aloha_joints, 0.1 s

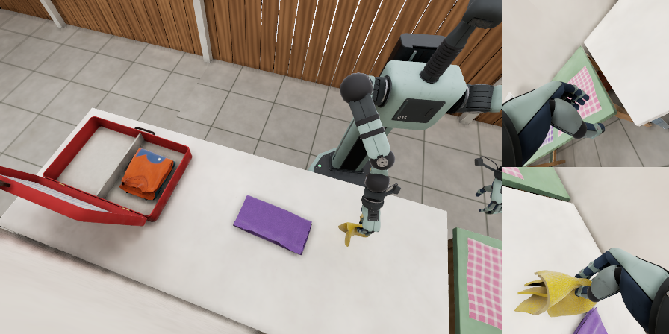R joints 139 24 28 100 29 -3 -23, 583 -195 173, 0 1 -100, 100 9 0, 5, tips 2 21 104, 17 37 104, 5 41 106, -11 41 103. L joints 146 55 43 137 60 14 -16, 431 242 164, 0 0 -100, -100 0 0, 50, tips 12 -8 104, 18 -71 105, 3 -71 105, -11 -71 102. Torso joints 687. Base. Camera 886 -561 1082, -48 -6 -87, -12 99 0
[2.549, 0.964, 0.759, 2.391, 1.055, 0.246, -0.284, 0.62, 0.012, -0.008, 0.104, 0.018, -0.071, 0.105, 0.003, -0.071, 0.105, -0.011, -0.071, 0.102, 2.422, 0.420, 0.488, 1.753, 0.507, -0.054, -0.395, 0.06, 0.002, 0.021, 0.104, 0.017, 0.037, 0.104, 0.005, 0.041, 0.106, -0.011, 0.041, 0.103, 0.687, 0.000, 0.000, 0.000]

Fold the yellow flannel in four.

[2.552, 0.963, 0.760, 2.390, 1.056, 0.242, -0.283, 0.62, 0.012, -0.008, 0.104, 0.018, -0.071, 0.105, 0.003, -0.071, 0.105, -0.011, -0.071, 0.102, 2.389, 0.410, 0.499, 1.679, 0.580, -0.060, -0.322, 0.00, 0.014, 0.047, 0.096, 0.016, 0.027, 0.099, 0.004, 0.032, 0.102, -0.009, 0.036, 0.101, 0.686, 0.000, 0.000, 0.000]
